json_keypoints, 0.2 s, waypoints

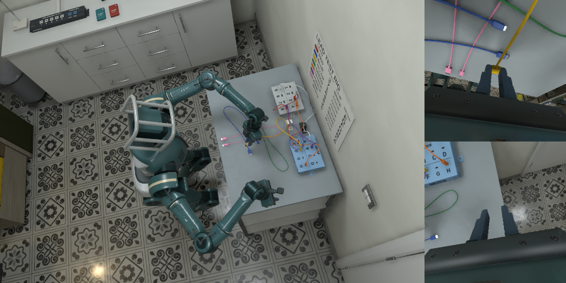R 520 -358 169, 43 1 -90, -1 -100 -1, 25. L 473 -32 80, -28 -19 -94, 28 -95 11, 15. Base. Camera 405 -710 1699, -7 41 -91, 97 -19 -16
{"right": {"points": [468.2, -358.4, 277.4, 520.5, -335.1, 169.6, 520.2, -379.9, 169.1]}, "left": {"points": [505.8, -9.5, 192.6, 477.4, -49.1, 81.6, 467.7, -15.9, 77.7]}, "base": [0.0, 0.0, 0.000]}

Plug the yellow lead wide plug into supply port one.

{"right": {"points": [468.4, -359.5, 277.8, 520.7, -336.3, 169.9, 520.4, -381.1, 169.5]}, "left": {"points": [551.7, 68.5, 228.2, 562.4, 42.3, 111.2, 558.8, 61.8, 108.2]}, "base": [0.0, 0.3, 0.000]}
